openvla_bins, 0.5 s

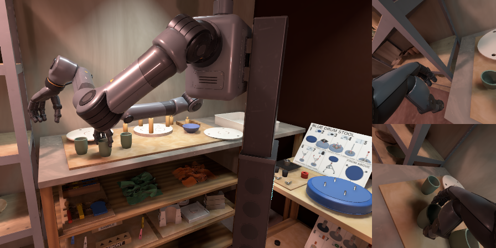R -380 87 1078, -1 97 26, -84 -15 52, 58, tips 17 9 124, 27 83 125, 6 84 125, -16 85 121. L -535 -22 907, -1 97 25, 97 7 -22, 49, tips 17 -14 124, 27 -80 125, 6 -80 125, -16 -80 121. Base. Camera 1240, 2 -97 -25

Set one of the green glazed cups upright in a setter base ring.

128 130 128 128 128 128 90 130 150 124 127 116 126 128 122 127 128 122 128 128 128 128 128 128 128 131 128 128 128 128 128 128 128 128 128 128 128 128 128 128 128
